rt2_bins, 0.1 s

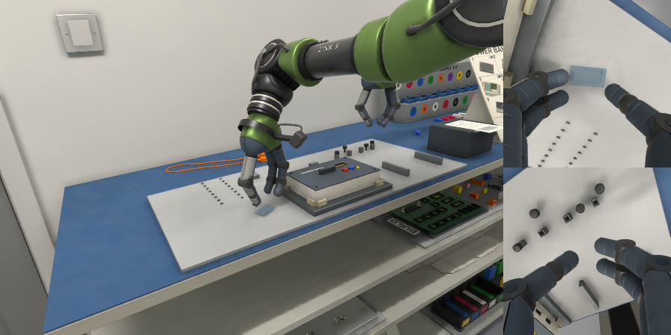R 475 -98 104, 0 0 -100, -39 -92 0, 16, tips 0 -17 145, 12 16 146, -12 16 146. L 364 316 50, 0 0 -100, -40 91 0, 35, tips 0 26 146, 12 -26 146, -12 -25 147. Base. Camera -104 566 308, 84 -41 -36, -46 -89 -7

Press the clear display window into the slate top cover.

0 128 128 128 128 128 128 223 128 128 128 128 128 128 128 128 128 128 128 128 128 128 128 185 128 128 128 128 128 128 128 128 128 128 128 128
